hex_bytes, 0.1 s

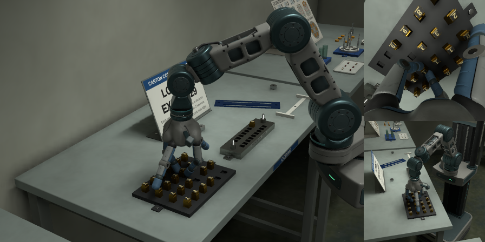R -15 671 1130, -1 100 0, -84 -1 55, 12, tips 0 -15 158, 123 0 139, 0 16 158, -124 0 138. Base. Camera 1604, -1 42 91, 100 3 0

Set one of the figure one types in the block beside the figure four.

8018007A8800800800FFF80084E7C17F380080D80079878E81C800816800800800
